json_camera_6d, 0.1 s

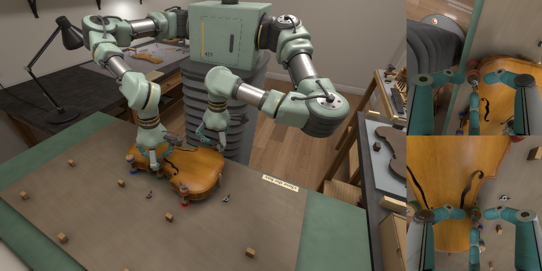R -152 83 660, 0 78 62, -80 38 -48, 37, tips 0 -27 132, 23 13 132, -23 14 133. L 46 30 725, 1 78 62, 33 58 -74, 38, tips 0 27 132, 23 -13 133, -23 -14 133. Base. Camera 1392, 0 -78 -62
{"right": {"position": [-0.152, 0.083, 0.660], "rotation": [0.606, 0.493, -0.625, -0.796, 0.376, -0.475], "gripper": 0.037, "thumb": [0.000, -0.027, 0.132], "index": [0.023, 0.013, 0.132], "middle": [-0.023, 0.014, 0.133]}, "left": {"position": [0.046, 0.030, 0.725], "rotation": [0.944, -0.208, 0.255, 0.329, 0.585, -0.741], "gripper": 0.038, "thumb": [0.000, 0.027, 0.132], "index": [0.023, -0.013, 0.133], "middle": [-0.023, -0.014, 0.133]}, "base": [0.000, 0.000, 0.000]}

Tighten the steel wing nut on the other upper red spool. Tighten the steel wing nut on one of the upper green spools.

{"right": {"position": [-0.152, 0.083, 0.660], "rotation": [0.935, 0.219, -0.278, -0.354, 0.580, -0.734], "gripper": 0.032, "thumb": [0.000, -0.022, 0.132], "index": [0.019, 0.011, 0.132], "middle": [-0.019, 0.011, 0.133]}, "left": {"position": [0.047, 0.030, 0.726], "rotation": [0.627, -0.488, 0.608, 0.779, 0.388, -0.492], "gripper": 0.031, "thumb": [0.000, 0.022, 0.132], "index": [0.019, -0.010, 0.133], "middle": [-0.019, -0.011, 0.133]}, "base": [0.000, 0.000, 0.000]}
